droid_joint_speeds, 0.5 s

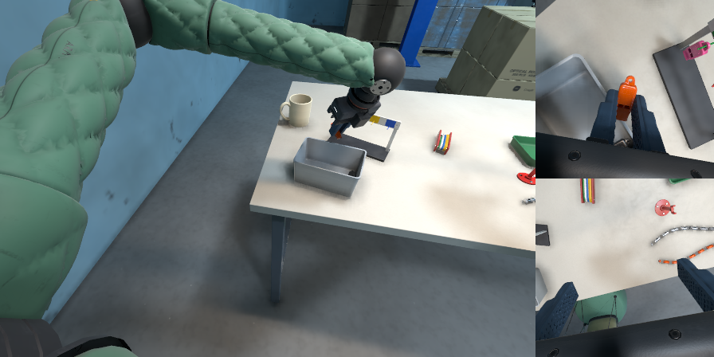R joints 126 55 -111 89 -70 100 -148, 797 -434 358, 0 0 -100, 0 -100 0, 110. L joints 105 23 -104 107 79 -91 -59, 756 -11 117, 34 26 -90, 61 -80 0, 17. Torso joints 533. Camera 143 18 496, 69 19 -70, 27 -96 -1

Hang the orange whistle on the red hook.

[0.00, 0.00, 0.00, 0.00, 0.00, 0.00, 0.00, 0.00, 0.05, -0.02, -0.13, 0.08, -0.43, 0.23, -0.39, 1.00, 0.000]
